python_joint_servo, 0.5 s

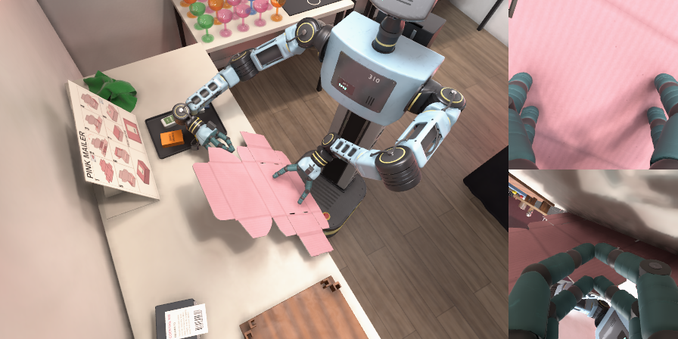R joints 35 43 -29 57 -59 98 -45, 480 -250 901, -12 94 -32, -80 -28 -53, 0, tips 19 -5 130, 19 8 131, -19 7 130, -19 -6 130. L joints 96 6 -135 122 -162 77 63, 415 -6 853, 75 -20 -62, -2 -96 29, 112, tips 19 64 131, 19 -64 131, -19 -65 131, -19 65 131. Torso joints 699. Base. Camera 895 227 1886, -38 -32 -87, -67 74 2
right.servo_j([0.608, 0.757, -0.512, 1.003, -1.031, 1.711, -0.787])
right.gripper.move(0.000)
right.move_thumb(0.019, -0.005, 0.130)
right.move_index(0.019, 0.008, 0.131)
right.move_middle(-0.019, 0.007, 0.130)
right.move_ring(-0.019, -0.006, 0.130)
left.servo_j([1.674, 0.102, -2.361, 2.134, -2.831, 1.340, 1.103])
left.gripper.move(0.112)
left.move_thumb(0.019, 0.064, 0.131)
left.move_index(0.019, -0.064, 0.131)
left.move_middle(-0.019, -0.065, 0.131)
left.move_ring(-0.019, 0.065, 0.131)
torso.move(0.699)
base.move(0.000, 0.000, 0.000)

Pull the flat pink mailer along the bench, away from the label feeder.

right.servo_j([0.681, 0.541, -0.550, 0.884, -1.018, 1.643, -0.796])
right.move_thumb(0.019, -0.004, 0.130)
right.move_index(0.019, 0.005, 0.129)
right.move_middle(-0.019, 0.004, 0.129)
right.move_ring(-0.019, -0.003, 0.129)
left.servo_j([1.669, 0.102, -2.356, 2.112, -2.816, 1.314, 1.095])
left.gripper.move(0.111)
left.move_middle(-0.019, -0.056, 0.134)
left.move_ring(-0.019, 0.065, 0.132)
